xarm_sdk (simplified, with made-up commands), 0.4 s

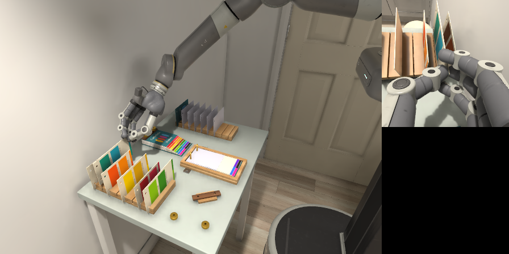R 828 298 129, 30 66 -69, 95 -25 17, 0, tips 0 -7 174, 30 -2 174, 0 12 179, -30 -2 173. Base. Camera 369 869 599, 32 -79 -53, -93 -37 -1
arm.set_servo_cartesian([828.3, 297.9, 129.1, 165.9, -44.9, 85.1])
arm.set_gripper_position(0)
arm.move_thumb(0.0, -6.6, 174.0)
arm.move_index(30.3, -2.2, 173.5)
arm.move_middle(0.0, 12.1, 178.5)
arm.move_ring(-30.3, -2.4, 173.5)
base.move(0.0, 0.0, 0.0)

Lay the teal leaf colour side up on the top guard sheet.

arm.set_servo_cartesian([818.2, 276.6, 176.0, 172.6, -52.1, 72.8])
arm.move_thumb(0.0, 8.6, 165.7)
arm.move_index(30.3, -2.4, 173.5)
arm.move_middle(0.0, -5.9, 171.5)
arm.move_ring(-30.3, -2.6, 173.5)
